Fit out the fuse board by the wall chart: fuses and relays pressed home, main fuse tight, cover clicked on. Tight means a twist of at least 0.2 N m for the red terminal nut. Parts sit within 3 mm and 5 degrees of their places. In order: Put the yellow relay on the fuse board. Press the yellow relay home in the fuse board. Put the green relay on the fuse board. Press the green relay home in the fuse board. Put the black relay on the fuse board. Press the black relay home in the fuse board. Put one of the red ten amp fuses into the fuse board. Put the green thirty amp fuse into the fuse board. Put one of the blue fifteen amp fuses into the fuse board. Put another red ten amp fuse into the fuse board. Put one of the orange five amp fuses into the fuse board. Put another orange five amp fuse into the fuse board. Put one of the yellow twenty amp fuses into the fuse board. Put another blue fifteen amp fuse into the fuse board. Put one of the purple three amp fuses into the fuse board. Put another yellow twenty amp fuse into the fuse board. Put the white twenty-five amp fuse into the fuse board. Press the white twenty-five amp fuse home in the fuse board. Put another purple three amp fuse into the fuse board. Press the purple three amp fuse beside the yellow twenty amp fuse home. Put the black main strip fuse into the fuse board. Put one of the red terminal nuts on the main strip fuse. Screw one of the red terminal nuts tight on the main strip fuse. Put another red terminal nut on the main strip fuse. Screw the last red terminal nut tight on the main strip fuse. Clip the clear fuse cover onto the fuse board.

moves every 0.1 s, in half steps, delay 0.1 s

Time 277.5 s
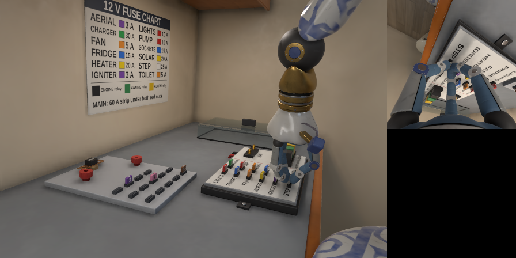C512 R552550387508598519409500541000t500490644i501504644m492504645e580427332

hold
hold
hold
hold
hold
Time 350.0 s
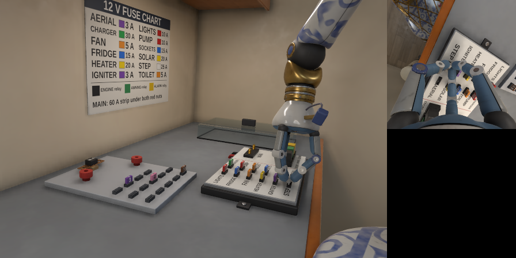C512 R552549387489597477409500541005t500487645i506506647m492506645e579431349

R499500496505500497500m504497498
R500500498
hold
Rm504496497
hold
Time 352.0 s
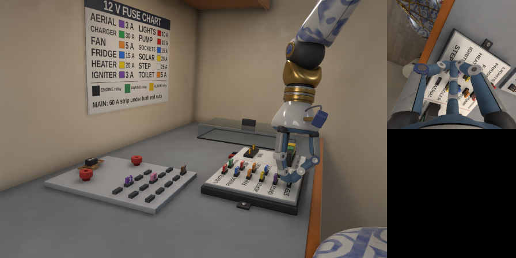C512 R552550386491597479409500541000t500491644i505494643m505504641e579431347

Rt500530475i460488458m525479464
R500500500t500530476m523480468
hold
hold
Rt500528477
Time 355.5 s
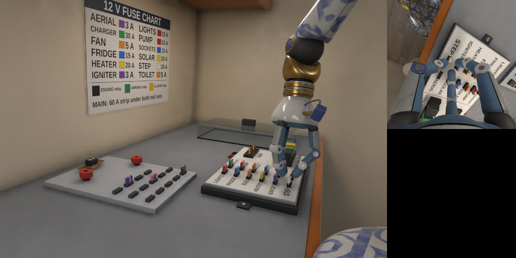C512 R552547390491597479409500541018t500483646i515509647m486508647e579431347

R498496502
R498496500
hold
R500500500
hold
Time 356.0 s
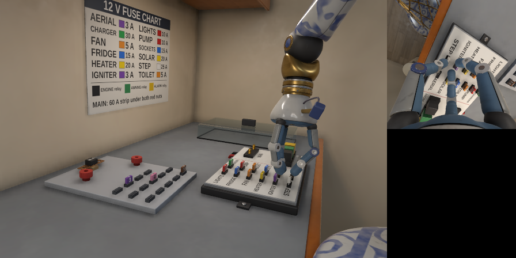C512 R551546390491597480409500541018t500483646i515509647m486508647e579431346

hold
hold
R498504500
R498510500t500501500i498499500m501499500
R498512500t500503499i496497498m504498498
R498510500t500501500i499499500m501500500
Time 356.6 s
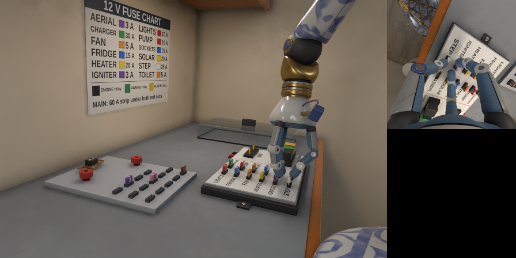C512 R551548390491597479409500541016t500484646i514508647m486508647e579431347

R498512500t500503499i496497498m504498498
R500498500t500507497i490495495m509495495
R498496502t500504498i494497497m506497497
Rt500503499m503498499
Rt500503499i498499499m502499499
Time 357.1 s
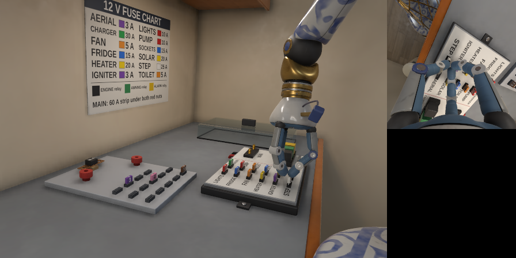C512 R551548390491597479409500541003t500488644i507504643m493504643e579431348

Rt500504499i497498499m503498499
Rt500505498i496498498m504498498
Rt500497502i506504503m494504503
Rt500496503
Rt500495503
Rm497502502
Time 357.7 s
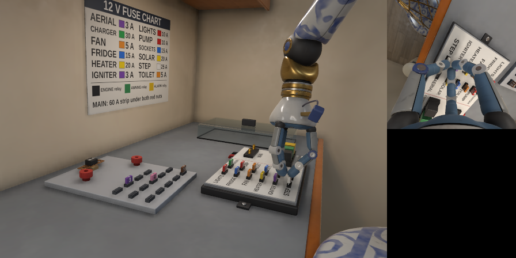C512 R551548390491597480409500541008t500487645i510505645m490506645e579431348

Rt500495502
hold
hold
R503502497t500493503i502501501m499500500
R505500495t500492503m499501500
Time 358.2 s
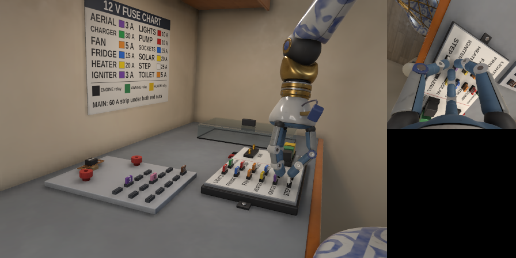C512 R551548390491597480409500541013t500487646i512507646m487508647e579431348

R508500493t500491503
R507500495502500502500t500499500i501501500
Rt500503499
R502500498t500504498
hold
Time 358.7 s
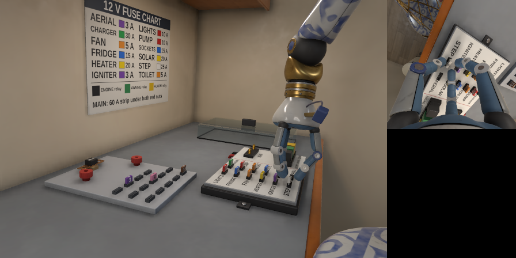C512 R552548389490597480409499541019t500480648i514508647m486508647e579431346

hold
Rt500501499i499499499m501499499
R500504500t500505498i495497497m506497497
R502510500t500502500i499500500m501499500
R502512500t500503499i496498498m504497498
R500512498t500506497i491495495m509495495
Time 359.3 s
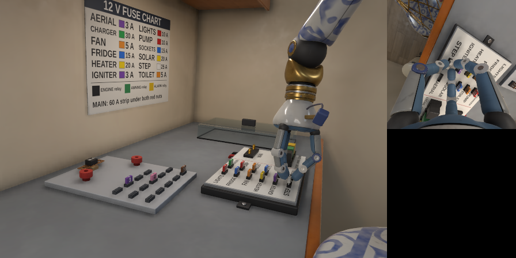C512 R552549389490597480409499541012t500486646i512507645m488507646e579431347

R500508498t500499501i502501501m498501501
hold
Rt500496502i506502503m493503503
Rt500499501
Rt500501500i501500501m499500501
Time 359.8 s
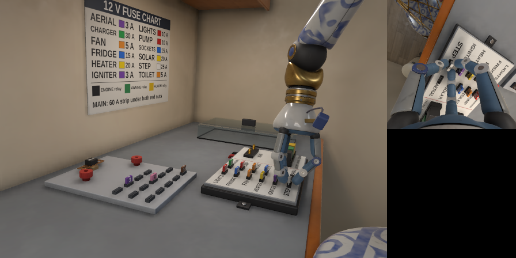C512 R553551389490597480409499541015t500484647i513508646m487508646e579431348

Rt500506500i496497500m504498500
Ri495497500
Rt500505500i495497500m505497500
Rt500500499i499500500m505497500
Rt500502499i498499499m501499500
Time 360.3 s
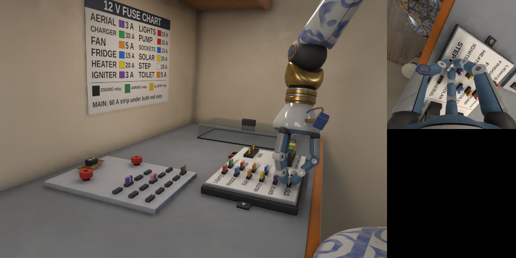C512 R553551389490597480409499541009t500488648i511507648m490506647e579431348

Rt500518490i479487485m519489486
Rt500532479i464479467m533480468
Rt500538469i460475453m538476455
Rt500533475i467478465m532479466
Rt500529479i470480470m529481471
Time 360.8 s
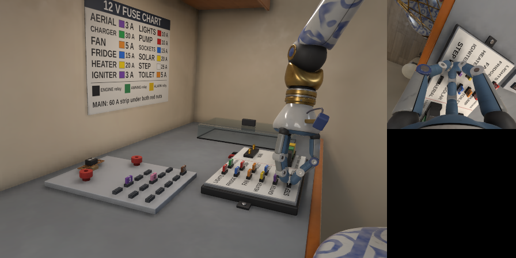C512 R553551388490597480409499541000t500491646i505506644m495505644e579431348

Rt500527482i472481474m528482474
Rt500529480i470480471m529481471
Rt500528481i471480472m528482473
Rt500527482i472481473
Rt500530478i469479467m531480468
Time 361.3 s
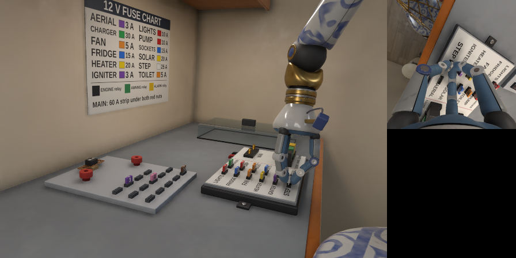C512 R553551388490597480409499541000t500491646i505506645m495505645e579431348

Rt500527482i472481473m528482474
Rt500531477i468478466m532480467
R500496502
R501496506t500528481i471480472m528481473
R502494509t500530478i469479467m531480468
